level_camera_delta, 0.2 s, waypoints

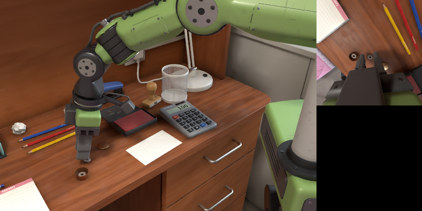R -176 491 594, -20 98 -6, -26 1 97, 27. Camera 1285, 0 53 85, 100 0 0

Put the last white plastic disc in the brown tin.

R500508500
